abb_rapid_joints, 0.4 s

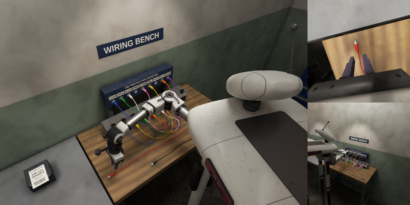R joints -19 97 -92 104 -86 77 11, 393 506 938, -7 16 -99, 93 37 0, 24. Torso joints 655. Base. Camera -212 439 1872, 73 -19 -65, -26 -97 -1
MoveAbsJ [-18.6,96.6,-91.9,103.6,-85.6,77.0,10.5], vmax, fine, tool0;
g_MoveTo 24.5;
Set_torso [655.4];
Set_base [0.0,0.0,0.0];

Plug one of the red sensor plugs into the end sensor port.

MoveAbsJ [-19.6,95.3,-93.3,103.3,-87.0,75.6,11.0], vmax, fine, tool0;
Set_base [0.1,0.1,0.0];
